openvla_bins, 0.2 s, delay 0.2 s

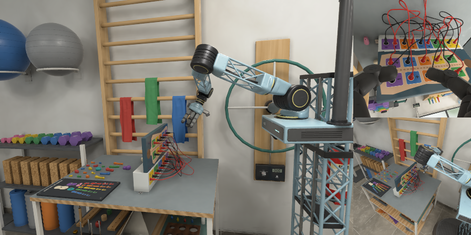R 72 60 1527, -47 88 -3, -9 -8 -99, 47, tips 0 -36 157, 30 124 157, 0 34 160, -30 124 157. Camera 1394, -4 -99 -15

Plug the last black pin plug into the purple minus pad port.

130 127 127 129 127 128 80 128 128 128 128 128 128 128 128 128 128 128 128
